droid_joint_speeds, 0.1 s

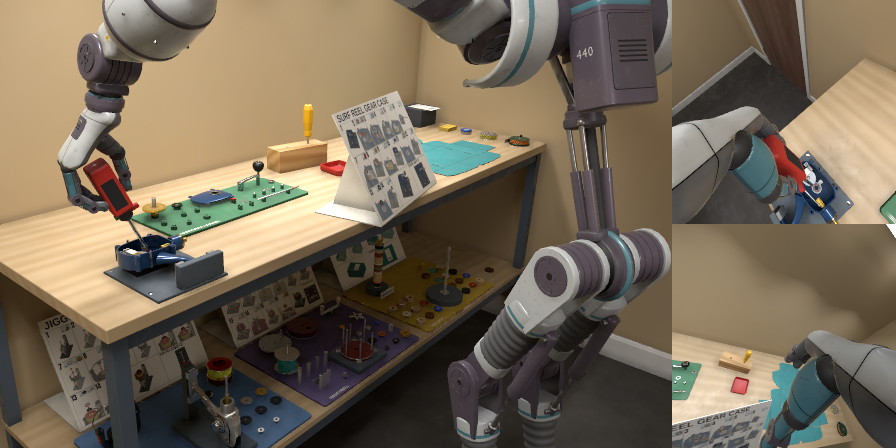R joints 119 21 -63 112 70 -114 81, 597 68 567, 0 0 -100, 100 0 0, 119, tips 21 -14 152, 30 130 154, 6 130 155. L joints 59 120 -79 96 101 -47 83, 274 868 189, 19 -41 -89, 16 -88 44, 36, tips 21 -29 153, 29 -84 154, 5 -86 154. Torso joints 501. Base. Camera -923 989 584, 83 -42 -37, -44 -90 3

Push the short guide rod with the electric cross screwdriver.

[0.01, 0.02, 0.01, 0.00, 0.00, 0.00, -0.02, 0.00, 0.000, 0.000, 0.000, 0.000, 0.000, 0.000, 0.000, 0.000, 0.000, -0.21, 0.07, 0.31, 0.38, -0.61, -0.16, 0.57, 0.82, 0.000, 0.000, 0.000, 0.000, 0.000, 0.000, 0.000, 0.000, 0.000, -0.005, 0.000, 0.000, 0.00]
